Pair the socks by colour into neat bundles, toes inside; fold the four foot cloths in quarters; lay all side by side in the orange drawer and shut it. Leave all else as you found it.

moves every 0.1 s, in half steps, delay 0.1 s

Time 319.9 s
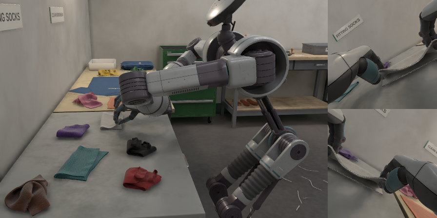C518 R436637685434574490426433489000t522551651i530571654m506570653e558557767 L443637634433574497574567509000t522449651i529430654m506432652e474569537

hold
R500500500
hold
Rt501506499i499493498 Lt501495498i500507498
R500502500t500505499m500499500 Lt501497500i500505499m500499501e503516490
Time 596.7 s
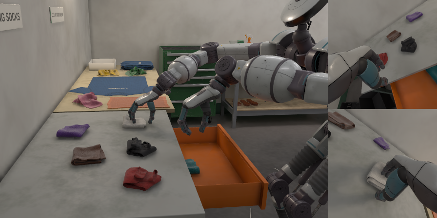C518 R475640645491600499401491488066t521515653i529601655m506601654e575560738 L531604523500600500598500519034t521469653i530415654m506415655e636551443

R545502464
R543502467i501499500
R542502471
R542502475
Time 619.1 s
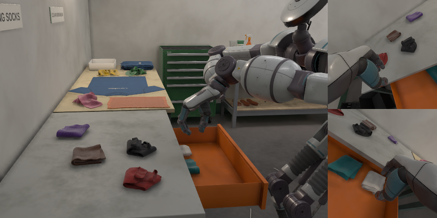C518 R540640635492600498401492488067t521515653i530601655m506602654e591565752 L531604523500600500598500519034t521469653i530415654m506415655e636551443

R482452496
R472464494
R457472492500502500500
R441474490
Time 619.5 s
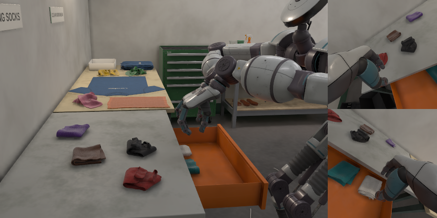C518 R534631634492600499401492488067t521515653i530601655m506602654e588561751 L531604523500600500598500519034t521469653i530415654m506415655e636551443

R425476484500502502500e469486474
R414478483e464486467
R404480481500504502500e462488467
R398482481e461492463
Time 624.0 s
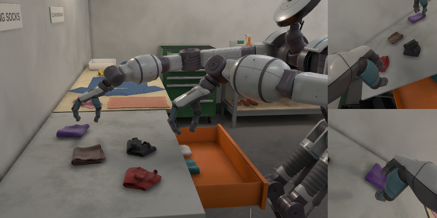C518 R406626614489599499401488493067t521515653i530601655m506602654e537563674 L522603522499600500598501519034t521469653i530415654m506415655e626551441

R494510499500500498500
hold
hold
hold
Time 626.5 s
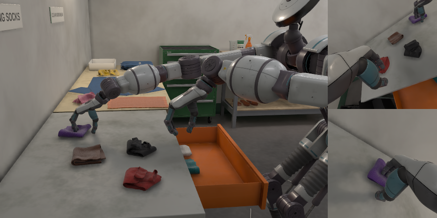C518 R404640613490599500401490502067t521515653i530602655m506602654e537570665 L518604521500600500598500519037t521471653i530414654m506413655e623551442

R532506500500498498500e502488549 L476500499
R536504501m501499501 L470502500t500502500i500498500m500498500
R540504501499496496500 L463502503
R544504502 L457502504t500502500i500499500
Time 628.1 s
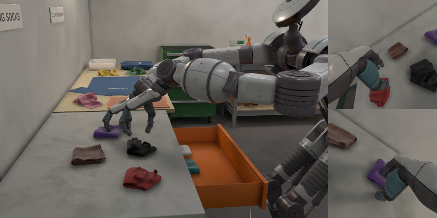C518 R447640614490599499401490493066t521515653i529601655m506601654e547565708 L474608530497600499598503519054t521479653i530405655m506405655e590553462

R560506502501498496500i501500500m500500501e514500530 L452512516t500502500i500498500m500498500
R556502501501498496500e514498528 L454508514499500504500
R554506501e515500526 L458510515t500502500i500498500
R552504501500498498500e513500524 L462510515
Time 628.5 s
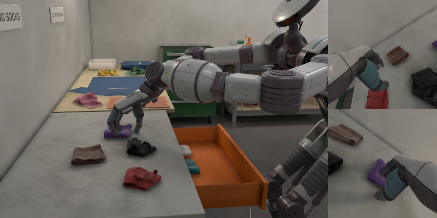C518 R460640614490599499401490492067t521515653i530601655m506602655e551565715 L463610533496600499598504519057t521481653i530403655m506403655e584555469

R552506501e513500524 L464512515499500504500m500498499
R552506503501498496500m500499499e515500526 L466512514t500501500i500499500
R550504503e513500522 L466510516t500502500i500498500m500498500
R550504503501498496500e513500522 L466512514500498502500
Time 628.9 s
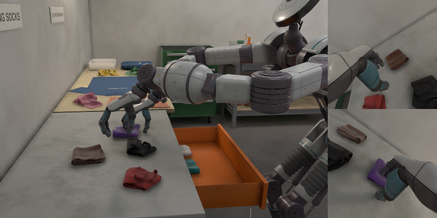C518 R470640614490599499401490490067t521515653i530601655m506601655e553565720 L456612536494600499598506519060t521482653i530402655m506401654e578556475

R550504503i500499500e513500522 L468514516
R550504503500498498500e512502518 L470514514497500504500t500501500i500499500m500499500
R550504503e512500518 L470514514
R548504502e512500518 L470516514500498502500t500501500i500499500
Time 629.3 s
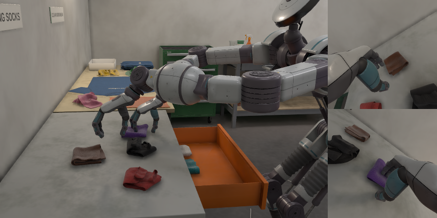C518 R480641615490599499401490489067t521515653i530601655m506601654e556565724 L449615539493600498598507519063t521484653i530400655m506400655e574558481

R548504500e510502515 L471516518
R546504502500498498500e510504513 L474518517500500502500t500501500i500499500m500499500
R546504502e510502513 L476518515499500504500
R546502502i499499500e510500513 L478516515
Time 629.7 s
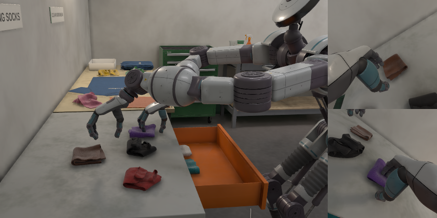C518 R490641615490599499401489488067t521515653i530601655m506601654e559565727 L443619543492600498598508520064t521484653i530400655m505399655e570560487

R546504502m500499501e510504513 L480518517
R542504503e509502511 L480516514500498502500
R528504504 L489512511
Ri500498501
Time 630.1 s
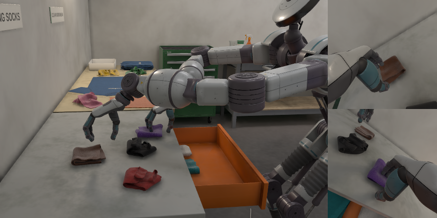C518 R499641616489599499401489488067t521515653i529601655m506601655e561566730 L438622546491600498597509521065t521484653i530399655m505399655e567561491

hold
Ri501498500
hold
Rm500499499
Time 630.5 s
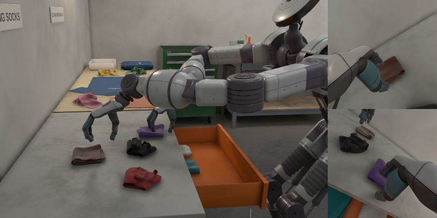C518 R499641616490599499401490488066t521515653i530600655m506601655e561566730 L438622546491600498597509521065t521484653i530399655m505399655e567561491

L498502500
L498502502
hold
Ri500500499
Ri500500499
Ri500501500m500500501
R510502499i500500501
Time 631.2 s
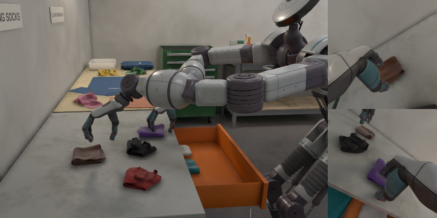C518 R499641616490599499401490488066t521515653i530601654m506601654e561566730 L438622546491600498597509521065t521484653i530399655m505399655e567562492

R524502501
R534502504
R534502504
R530502504
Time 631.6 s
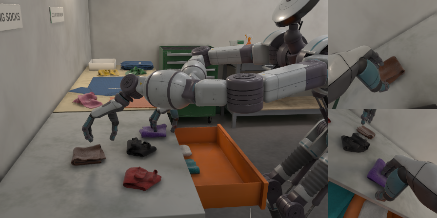C518 R504640616490599499401490488067t521515653i530602655m506602655e562567731 L438622546491600498597509521065t521484653i530399655m505399655e567562491

R524504503
R518504502500500500500m500499499
R512506504499500504500e503500504
R510508503499500510500t500501500
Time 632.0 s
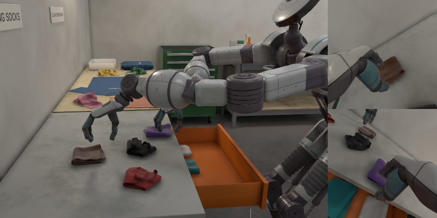C518 R509641617489599499401489488067t521515653i530602655m506601654e563567733 L438622546491600498597509521065t521484653i530399655m505399655e567562491

R510510501498500518500i500498499m500499500
R510514501497500522500i500499499m500500501
R512516502497500526500t500505500i500497500m500498500
R510514501497500526500t500501500i500499500m500500501
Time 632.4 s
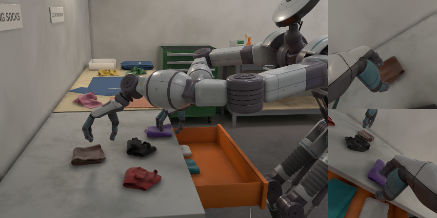C518 R510642617475597497404475488066t521515653i530601654m506602655e566572734 L438622546491600498597509521065t521484653i530399655m505399655e567562491

R510514501497500524500t500503500i500497500m500498500e510526503
R510512501497500522500t500501500i500499500e508520501
R510508501498500518500m500499500
R510508501498500514500t500504500i500496500m500498500
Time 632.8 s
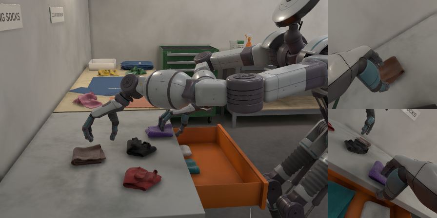C518 R511644617458591495410458489062t522518653i530600654m506601655e568577735 L438622546491600498597509521065t521484653i530399655m505399655e567561492

R510506501498500514500t500502500i500497500m500497500
R510504501498500514500t500504500i500495500m500495500
R510504501498500512500i500495500m500495500
R510504501498500512500t500503500i500495500m500494500
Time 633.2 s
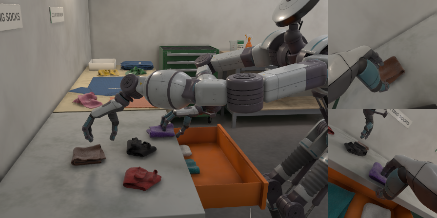C518 R513644617449586493415449490056t522521653i530597655m506598655e569581735 L438623546491600498597509521065t521484653i530399655m505399655e567561492

R510504503498500512500t500503500i500495500m500494500
R510504503498500512500t500503500i500495500m500494500
R510504501498500512500t499503500i500495500m500494500
R510504501500500514500t499504500i500495500m500494500e501512496
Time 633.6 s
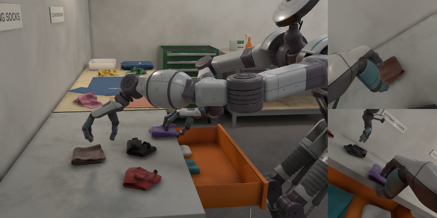C518 R514645617442581492419442490047t522525653i530592655m506592655e571585735 L438622546491600498597509521065t521484653i530399655m505399655e567561492

R510504501500500514500i500495500
R510504501498500516500t500504500i500495500m500495499
R510504501498500518500t501500500i500499500m500498499
R512506502498500518500t500503499i500497499m500497499
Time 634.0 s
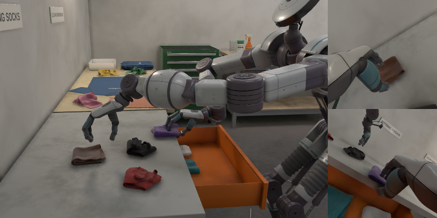C518 R516645618433574492427433491038t521529653i530587655m506587655e572588735 L438623546491600498597509521065t521484653i530399655m505399655e567562491

R510504501498500518500t500501500i500498500m500498500
R510504501498500518500t500504500i500495500m500495500e501518492
R508504501498500518500e499516490
R506504501498502516500t500504500i500494500m500495500
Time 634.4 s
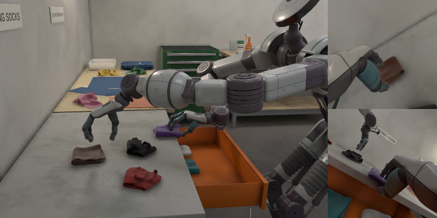C518 R518645618424564490436423492033t522531653i530584655m506584655e572592734 L438623547491600498597509521065t521484653i530399655m505399655e567562491

R506504501498500512500t500504500i500496500
R506502501499500508500t500504500i500495500m500495500
R506498501t500504500 L500500500
R504498501499500504500t500504500i500495499m500495499
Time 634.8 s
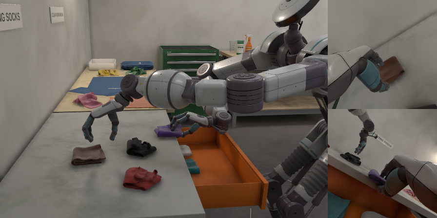C518 R519645618419558490443418493024t522536653i530580655m506580655e573594733 L438622546491600498597509521065t521484653i530399655m505399655e567562491

R502496500t500504500
R502496502500500502500t500503499i500495499
R502496502t500507498i500493498m500496498
Rt500510497i500491498m500495498
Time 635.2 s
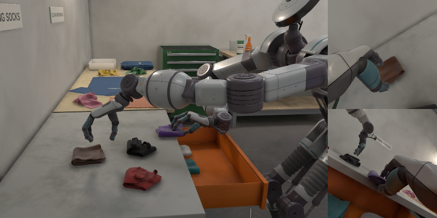C518 R519644618418556490444417493016t522540653i530576654m506577654e573594733 L438622546491600498597509521065t521484653i530399655m505399655e567562491

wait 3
Rm500497499
Ri500494498
Rm500496499
Rt501507498
hold
hold
R506492501
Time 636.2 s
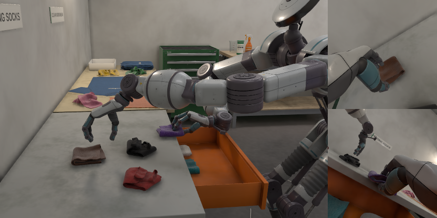C518 R519644618418556490444417493010t522544652i530573654m506574654e573594733 L438622546491600498597509521065t521484653i530399655m505399655e567562491

R512486502
R516484502
R520486501e499494504
R529488498500494500500e503490508
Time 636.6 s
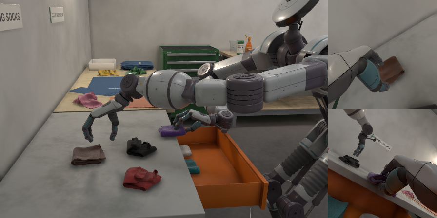C518 R522641619418556490444417493009t522544652i530573654m506574654e574594734 L438622546491600498597509521065t521484653i530399655m505399655e567562491

R535488495501486496500e510482517
R541488493501480494500e518478529
R546488490501476494500e520474533
R546492488501474494500e520472533
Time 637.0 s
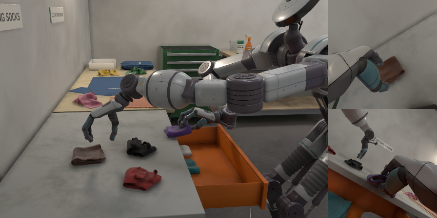C518 R530638617421559482443419486009t522544652i530573654m506574654e577589740 L438623546491600498597509521065t521484653i530399655m505399655e567562491

R540496487501472494500e520468531
R534498486501474496500
R530500486501474496500
R528500486501474496500
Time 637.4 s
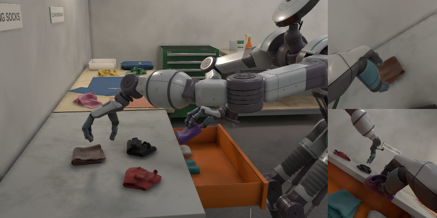C518 R539638613428562468444421475009t523544652i530573654m506573654e581584746 L438622546491600498597509521065t521484653i530399655m505399655e567562491

R526500485500474498500
R524502483500472498500
R522502483500472498500e510472517
R520502483500472498500e506472515
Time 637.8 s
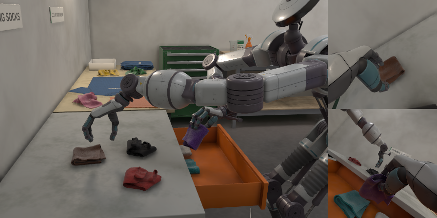C518 R545638609437563455449422463009t523544652i530573654m506573654e584579750 L438622546491600498597509521065t521484653i530399655m505399655e567561492

R518502482500472498500e506476513
R519504480500470498500
R519502478500470498500
R519502478500472498500
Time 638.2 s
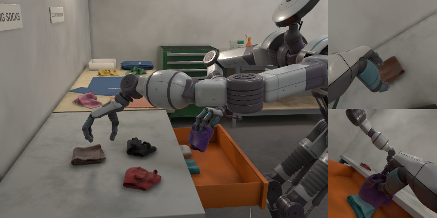C518 R550639604448564443457423453009t524544652i530573654m506573653e585575752 L438622546491600498597509521065t521484653i530399655m505399655e567562491

R519504478502472500500
R519504478502470500500e493486495
R519504476500470498500e489486494
R519504476500472498500e485490490
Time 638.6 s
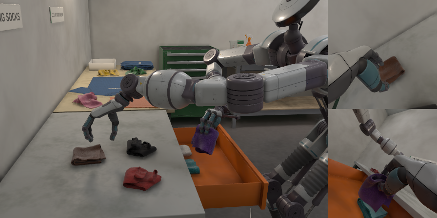C518 R555639599461565435468424444009t524544652i530573654m506573653e584573751 L438622546491600498597509521065t521484653i530399655m505399655e567561492

R520506474502472498500
R520504472502472498500
R520506472502472498500
R520510472502472498500
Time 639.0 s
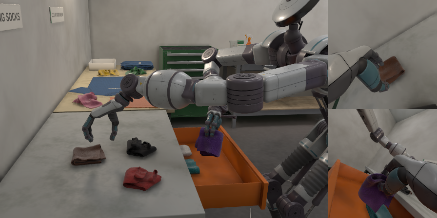C518 R560641593476566429479425437009t524544652i530573654m506573653e579572748 L438622546491600498597509521065t521484653i530399655m505399655e567562492

R520510470502472498500
R520512468502472498500e449480457
R521514466502474500500i499494498e442474450
R521514466502474500500e437470439
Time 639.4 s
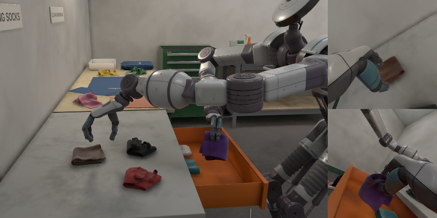C518 R565643587491567427492426433009t524544652i530573654m506573653e570568740 L438622546491600498597509521065t521484653i530399655m505399655e567561492

R521514464504472499500e431460428
R519514464504474499500e416436402
R516514468504476501500e406410371
R511510477502482500500e429420394
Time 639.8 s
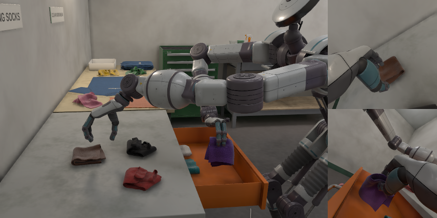C518 R570647580505569427504427432009t524544652i529573654m506573653e552556719 L438622547491600498597509521065t521484653i530399655m505399655e567562492

R503504490502492500500e469462445
R502502500
hold
hold
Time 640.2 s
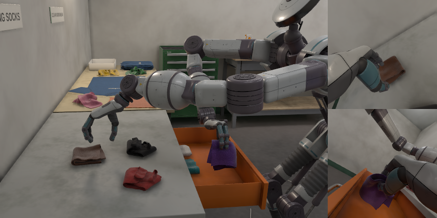C518 R571648578509569428509428431009t524544652i529573654m506573653e549551713 L438623546491600498597509521065t521484653i530399655m505399655e567562491

hold
hold
R500498500
hold
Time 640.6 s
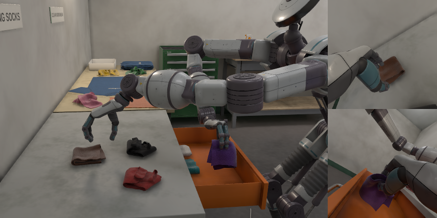C518 R571648578509569429509428431009t524544652i529573654m506573653e549551713 L438623546491600498597509521065t521484653i530399655m505399655e567562491

hold
hold
hold
hold
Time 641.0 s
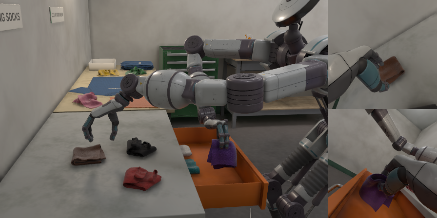C518 R571647578509569429509428431009t524544652i529573654m506573653e549551713 L438622546491600498597509521065t521484653i530399655m505399655e567562491

hold
R499508492
R496518483
R494522485
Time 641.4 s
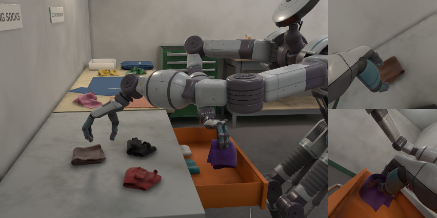C518 R571649577509569429509428431009t524544652i529573654m506573653e548553711 L438622547491600498597509521065t521484653i530399655m505399655e567562491

R497522494502500500500
R500524502506500501500
R499524506508500501500
R499522510510500501500
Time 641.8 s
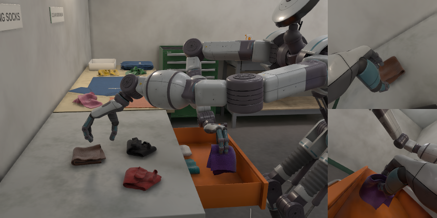C518 R571654576509571430509430429009t524544652i529573654m506573653e547555709 L438623546491600498597509521065t521484653i530399655m505399655e567562491

R498520512510500501500
R498516516508500501500
R498514518508500501500
R497514522508500501500
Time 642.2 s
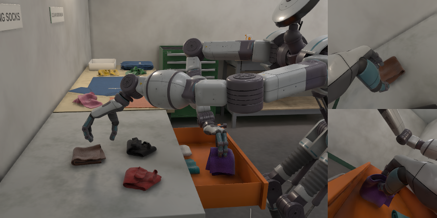C518 R570658579508576435509435425009t524544652i529573654m506572653e547554710 L438623546491600498597509521065t521484653i530399655m505399655e567562491

R497512524506500501500
R497512524506500501500
R497512522508500501500
R497514522508500501500e506494513
